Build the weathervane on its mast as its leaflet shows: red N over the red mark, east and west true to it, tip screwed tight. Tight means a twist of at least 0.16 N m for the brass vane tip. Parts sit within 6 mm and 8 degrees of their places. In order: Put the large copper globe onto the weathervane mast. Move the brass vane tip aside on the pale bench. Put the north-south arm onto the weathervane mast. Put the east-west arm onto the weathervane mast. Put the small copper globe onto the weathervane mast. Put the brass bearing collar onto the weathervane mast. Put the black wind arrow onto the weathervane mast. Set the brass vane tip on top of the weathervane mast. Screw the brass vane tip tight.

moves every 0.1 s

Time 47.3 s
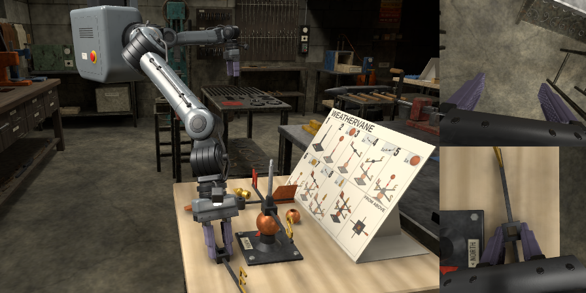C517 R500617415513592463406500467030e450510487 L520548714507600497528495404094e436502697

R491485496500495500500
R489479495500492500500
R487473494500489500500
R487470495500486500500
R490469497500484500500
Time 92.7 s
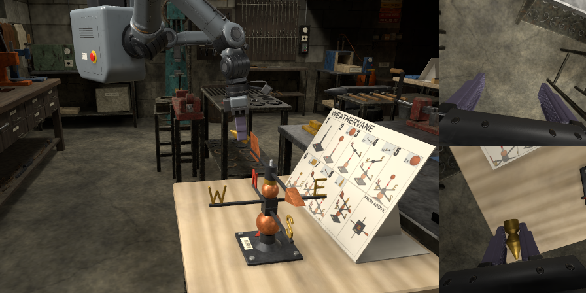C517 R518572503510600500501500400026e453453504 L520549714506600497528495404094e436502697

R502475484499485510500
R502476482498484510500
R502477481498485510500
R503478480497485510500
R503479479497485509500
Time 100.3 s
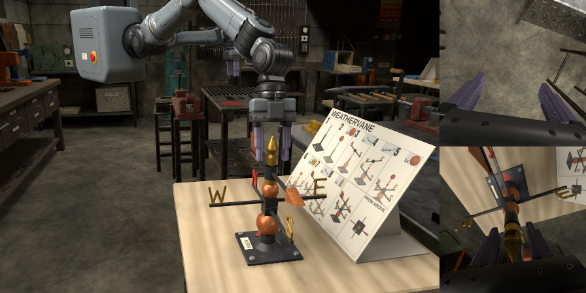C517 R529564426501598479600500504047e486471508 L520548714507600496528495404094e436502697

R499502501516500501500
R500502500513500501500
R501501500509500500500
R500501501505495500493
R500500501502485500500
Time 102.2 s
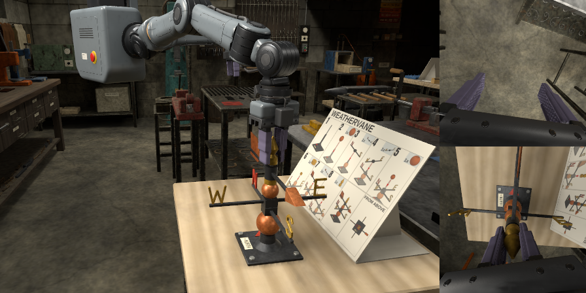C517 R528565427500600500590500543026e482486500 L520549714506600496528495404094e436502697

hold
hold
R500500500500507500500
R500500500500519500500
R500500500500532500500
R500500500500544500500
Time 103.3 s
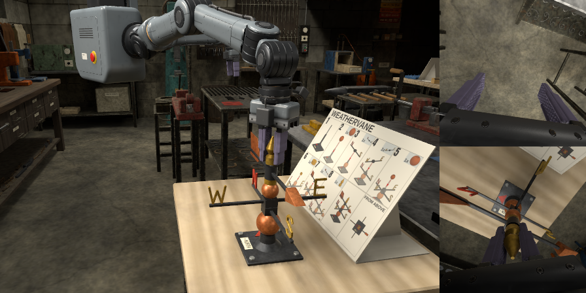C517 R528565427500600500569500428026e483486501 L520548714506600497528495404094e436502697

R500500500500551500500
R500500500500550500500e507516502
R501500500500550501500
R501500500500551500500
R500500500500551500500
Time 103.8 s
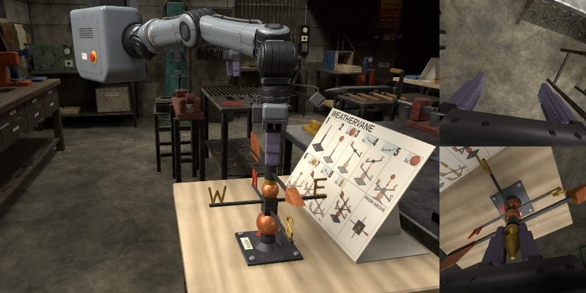C517 R528565427500600500478500402026e486494501 L520548714506600497528495404094e436502697

R500500500500551501500
R500500500500551500500
R500500500500550500500
R500500500500551500500
R500500500500551500500
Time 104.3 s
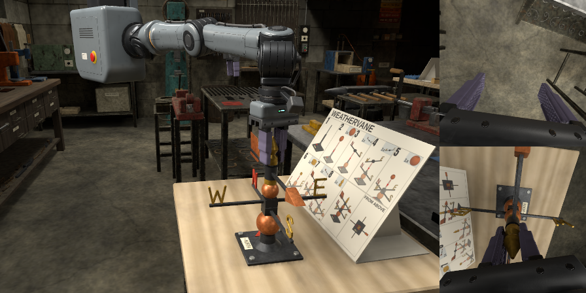C517 R528565427500600500407500464026e488500502 L520548714506600497528495404094e436502697

R501500500501551500500
R501500501501551500500
R501500501500550500500
R500500501501551500500
R500500500501551500500
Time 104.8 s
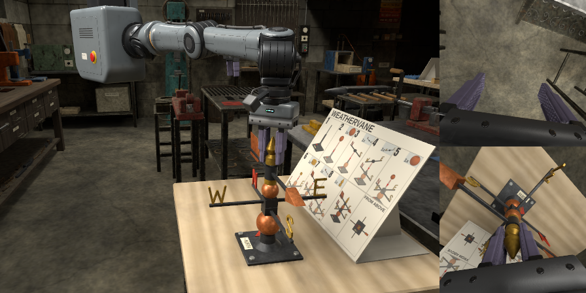C517 R528565427500600500418500557026e488501502 L520549714506600496528495404094e436502697

R500500500500551500500
R501500501500551500500e500497500
R501500501501551500500
R500500500501551500500
R500500500500551500500
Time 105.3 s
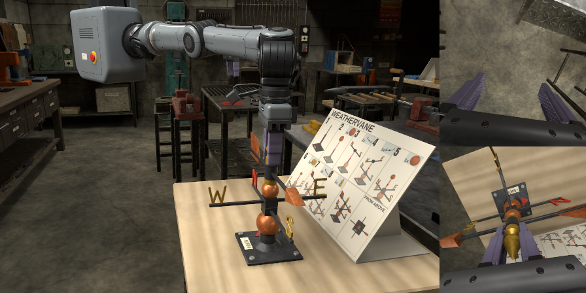C517 R528565427500600500502500600026e488501502 L520549714506600497528495404094e436502697

R501500501500551500500
R501500501501551500500
R501500500501551500500
R501500500500548500500e499495499
R501500500500541500500
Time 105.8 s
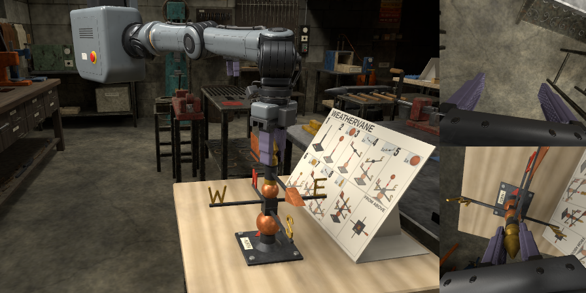C517 R528565427500600500583500556026e488501502 L520549714506600497528495404094e436502697

R501500500500529500500
R501500500500513500500
hold
hold
R501500500500500500514
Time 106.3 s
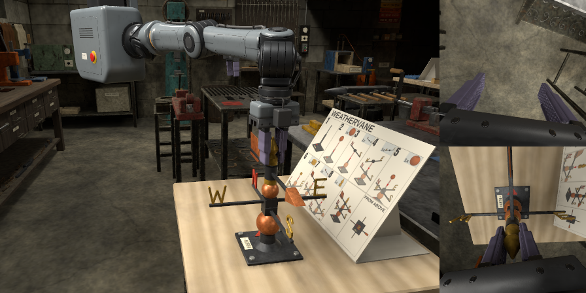C517 R528565427500600500595500532026e488501502 L520549714506600497528495404094e436502697

hold
hold
hold
hold
hold
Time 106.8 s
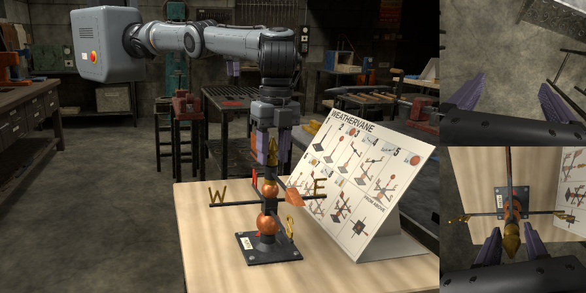C517 R529565427500600500595500532040e488501502 L520548714507600497528495404094e436502697

R499500500500497500500
R500500500500486500500
R500500500500474500500
R500500500500462500500
R500500500500453500500e499496499
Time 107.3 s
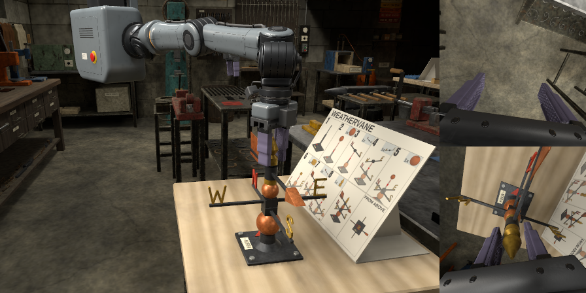C517 R529565427500600500570500571040e488499502 L520548714507600497528495404094e436502697

R500500500500449500500
R500500500500449500500
R500500500500449500500
R500500500501449500500
R500499500500449500500
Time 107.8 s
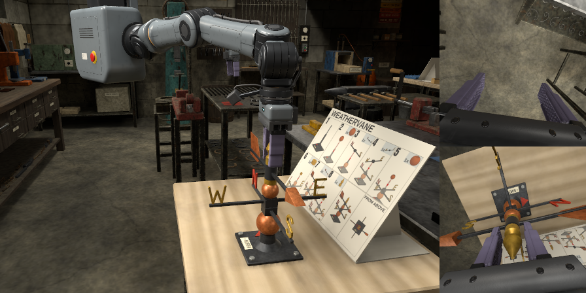C517 R529565427500600500480500598040e486493501 L520548714507600496528495404094e436502697

R499499500500450499500
R500500500500449499500
R500501500500449500500
R500500500500450500500
R500500500500450500500
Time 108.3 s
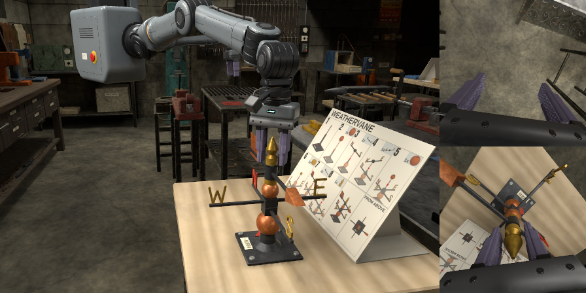C517 R529565427500600500407500537040e483486501 L520548714507600496528495404094e436502697

R500499500500449500500
R500499500500449499500
R499500500500450499500
R499500499500450500500
R500500499500450500500
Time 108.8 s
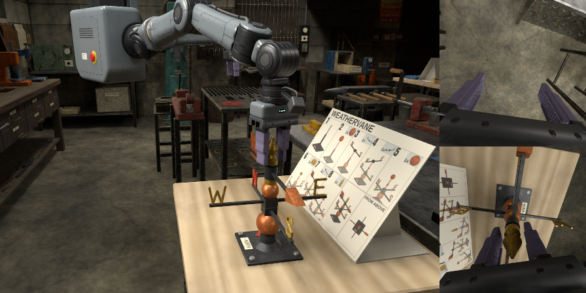C517 R528565427500600500417499444040e482485500 L520548714507600496528495404094e436502697

R501501500500449500500
R500500500500449500500
R500500500501450500500
R500500500501450500500e499502499
R500500501500449500500
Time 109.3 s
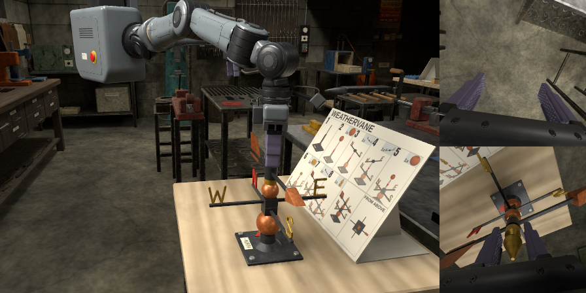C517 R528565427500600500501500400040e482488499 L520548714506600496528495404094e436502697

R500499500500449499500e500498500
R500501500501449500500e499500500
R500500500500449500500
R501500500500449500500e500501500
R500500500500449500500e500497501
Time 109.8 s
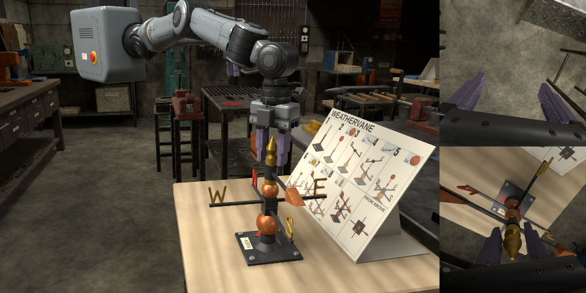C517 R529565427500600500583500445040e482488499 L520549714506600496528495404094e436502697

R500500500500449500500e500497501
R500500500500449500500
R500500500500450500500e499505498
R500500500500455500500
R500500500500464500500
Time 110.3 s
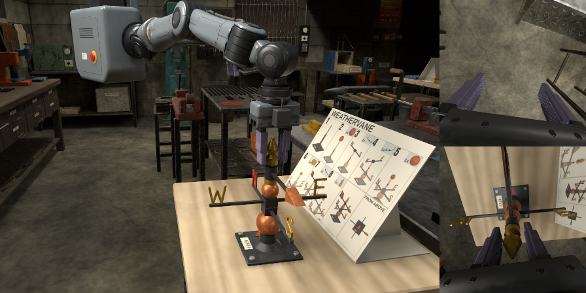C517 R529565427500600500595500532040e481489499 L520548714507600496528495404094e436502697

R500500500500480500500
R500500500500493500500
hold
R500500500500501500461
hold
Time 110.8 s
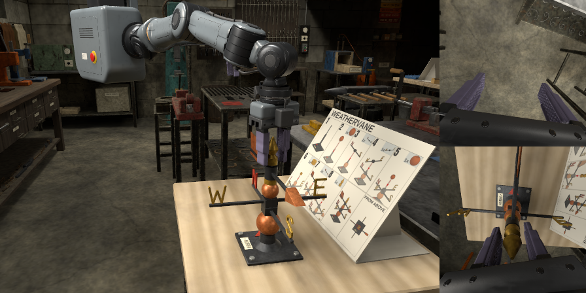C517 R529565427500600500590500543040e481490498 L520548714506600497528495404094e436502697

hold
hold
hold
hold
R500500501501502500500
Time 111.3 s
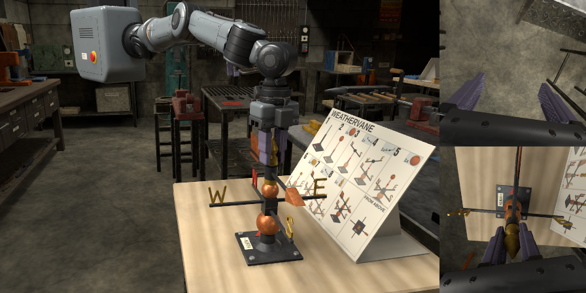C517 R529565427500600500591500542026e481490498 L520549714506600496528495404094e436502697

R500500501501513500500
R500500501500526500500
R500500501500538500500
R500500500500547500500
R500500500500551500500
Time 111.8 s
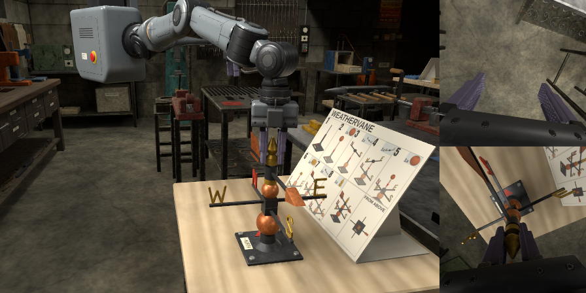C517 R528565426500600500598500479026e482487499 L520548714506600497528495404094e436502697

R500500501500552500500
R500500501500551500500
R501500501500551500500
R501500500500551500500
R501500500500551500500
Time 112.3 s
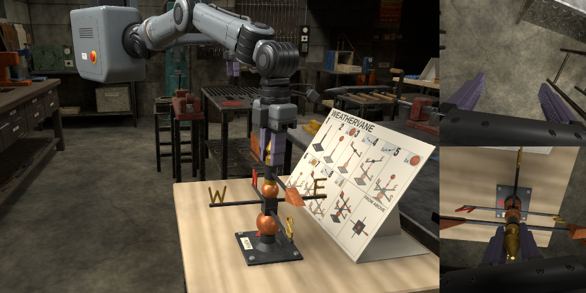C517 R528565427500600500536500407026e482485500 L520549714506600497528495404094e436502697

R501500500500551500500
R501500500500550500500
R501500500500550500500e505512501
R501500500500551500500
R501500500500552500500
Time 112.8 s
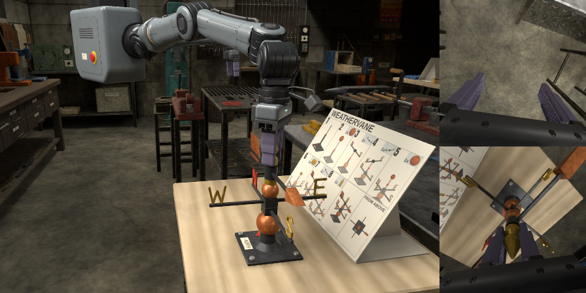C517 R528565427500600500443500418026e484489501 L520549714506600497528495404094e436502697

R501500500500551500500
R501500500500551500500
R501500500500551500500
R501500500500551500500
R501500500500551500500
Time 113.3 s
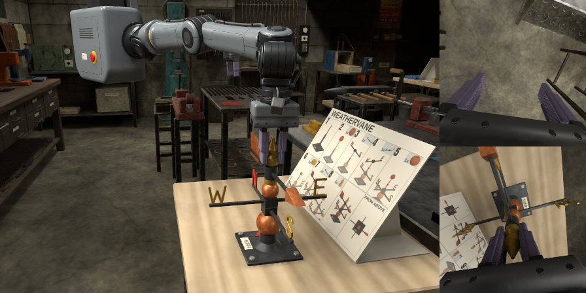C517 R528565427500600500400500502026e487498502 L520548714506600497528495404094e436502697

R501501500500551500500
R500501500500551500500
R500501500500551500500
R500501500500551500500
R500501500500551500500
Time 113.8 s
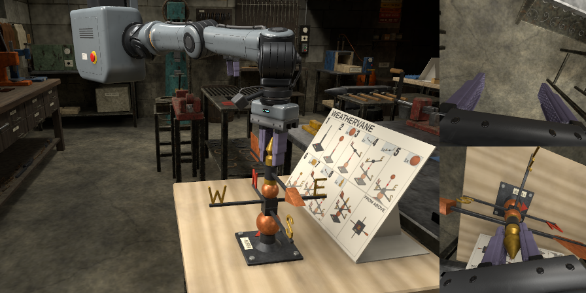C517 R528565427500600500446500584026e488501502 L520549714507600496528495404094e436502697

R500501500500551500500
R500501500500551500500e500498498
R500501500500552500500
R500501500500551500500
R500501501501551500500
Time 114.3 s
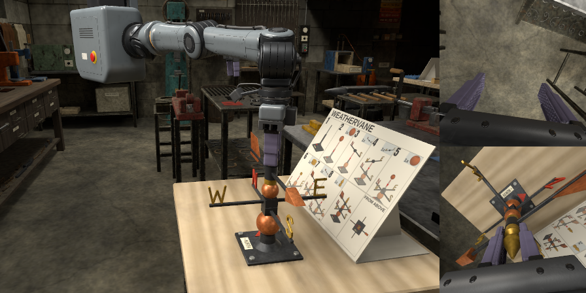C517 R528565427500600500540500592026e488501502 L520549714507600496528495404094e436502697

R500501501500551500500
R500501501500550500500
R500501501501545500500
R500501501500537500500
R500501501500521500500
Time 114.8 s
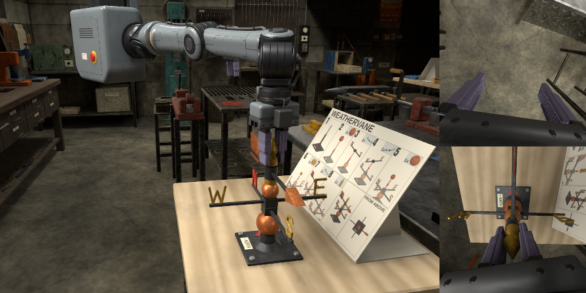C517 R528565426500600500594500534026e489502502 L520549714507600496528495404094e436502697

hold
hold
R500501501500500500513
hold
hold
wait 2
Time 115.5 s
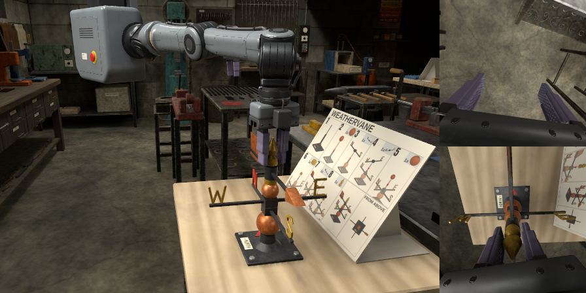C517 R528566427500600500595500532039e489502502 L520548714507600496528495404094e436502697

hold
R500499499500498500500
R500499499500487500500e498493498
R500500500500473500500
R500499500500461500500
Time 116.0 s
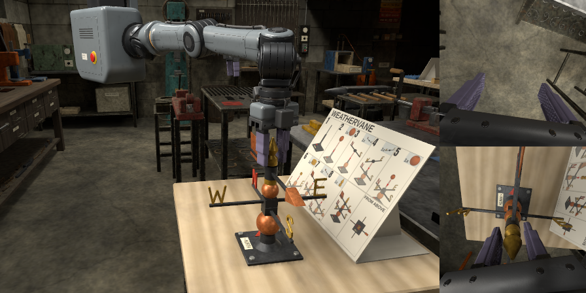C517 R528566427500600500586500551039e488500502 L520549714506600496528495404094e436502697

R500500500500453500500
R500500499500450500500
R500500500501449500500
R500499500500449500500
R500500500500450499500
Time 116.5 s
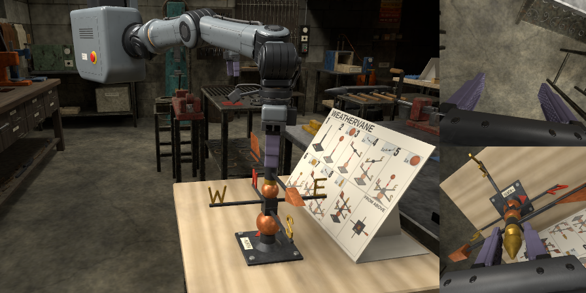C517 R529566427500600500508500600039e485493501 L520548714506600496528495404094e436502697

R500500500500450499500
R500500500500449500500
R500500500500449500500
R500500500500450500500
R500500500500450500500
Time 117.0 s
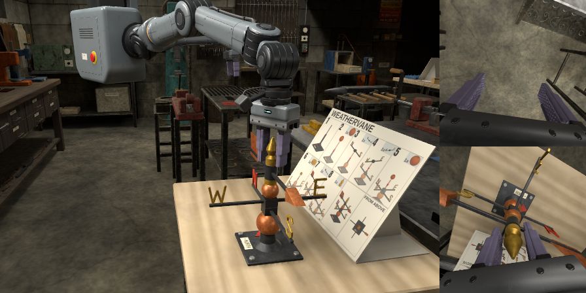C517 R529566427500600500422500563039e483487501 L520548714507600496528495404094e436502697

R499500500500449500500
R500499500500449499500
R500500500500450499500
R500500499500450500500
R500500500500449500500
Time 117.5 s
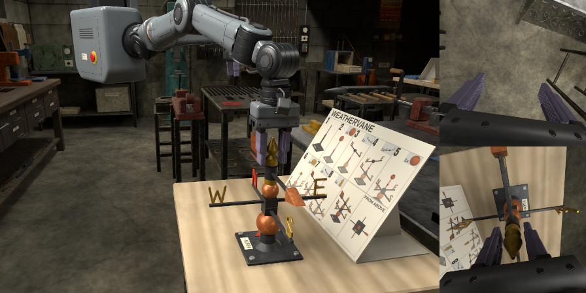C517 R529566427499600500405499470039e482486500 L520548714507600496528495404094e436502697

R500500500501449500500
R500500500500450500500
R500501500500450499500e499501499
R499500500501450500500e499498500
R500500500501449500500
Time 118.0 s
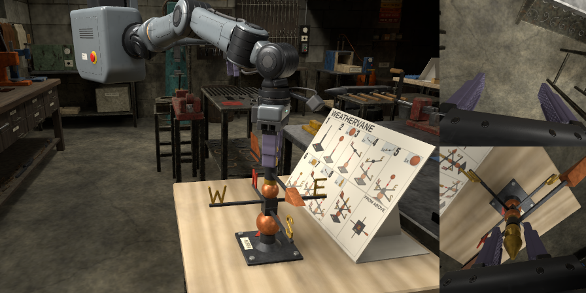C517 R528566427500600500471500404039e482488499 L520548714506600496528495404094e436502697

R500500500500449500500e500500500
R500500500500449500500
R500499500500449500500e500500500
R500501500500449500500e500498501
R500500500500449499500e500498500
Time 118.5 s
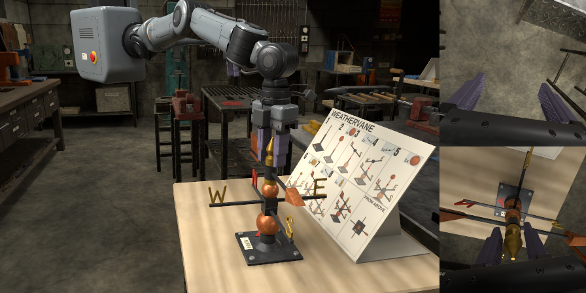C517 R528566427500600499564500423039e482488499 L520549714507600497528495404094e436502697

R501500500500449500500e499500500
R500500500500449500500e500502499
R500500501501449500500e500499500
R500500500500450500500
R500500500500455500500
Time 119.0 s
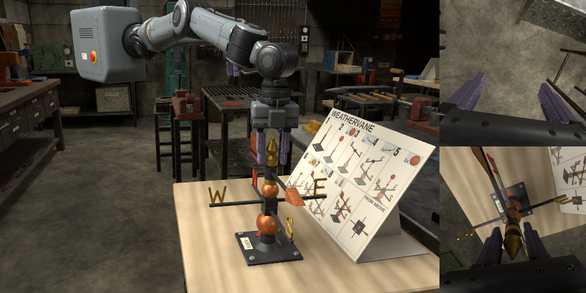C517 R529565427500600500600500510039e481488499 L520549714507600497528495404094e436502697

R500500500500464500500
R500500500500480500500
hold
R500500500500499500500
R500500500500500500461
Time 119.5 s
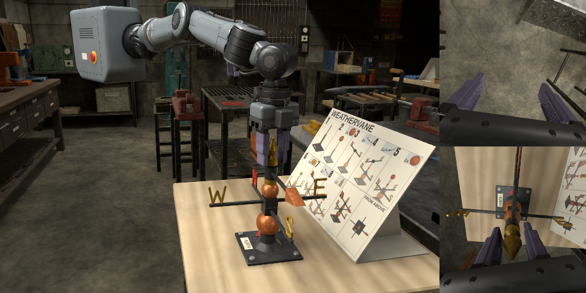C517 R529566427500600500590500543039e481490499 L520548714507600496528495404094e436502697

hold
hold
hold
hold
hold
R500500500500502500500
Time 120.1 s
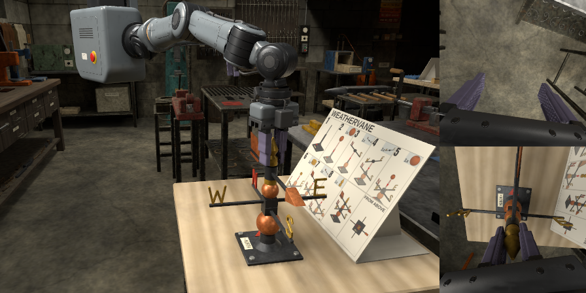C517 R528566427500600500590500543026e481490499 L520549714506600496528495404094e436502697

R500500500500513500500
R500500500500526500500
R500500500500538500500
R500500500500547500500
R500500500500550500500
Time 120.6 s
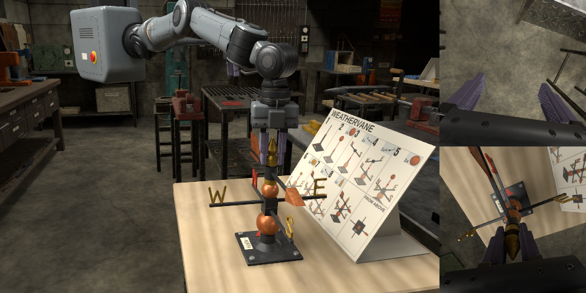C517 R529566427500600500599500488026e482487500 L520548714507600497528495404094e436502697

R500500500500551500500
R500500500500551500500
R500500500500551500500
R500500500500551500500
R500500500500551500500
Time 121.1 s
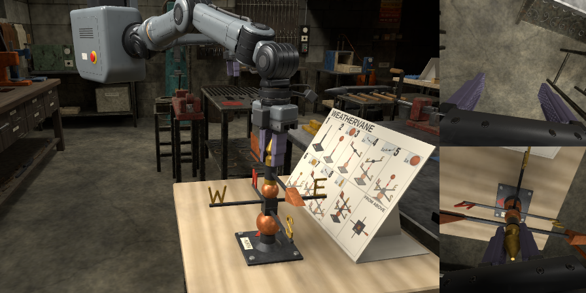C517 R529566427500600500545500411026e482485500 L520548714506600497528495404094e436502697

R500500500500550500500
R500500500500550500500
R500500500500551500500e506514501
R500500500500551500500
R500500500500551500500
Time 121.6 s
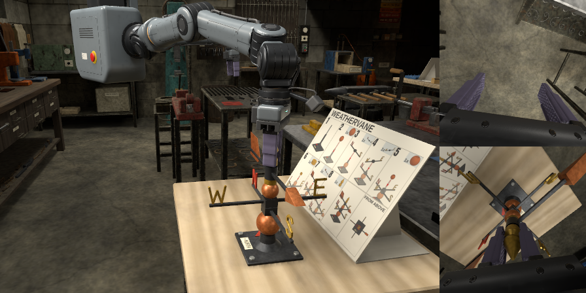C517 R528566427500600500451500413026e485490501 L520548714506600497528495404094e436502697

R500500500500551500500
R500500500500551500500
R500500500500550500500
R500500501501550500500
R500500501501551500500
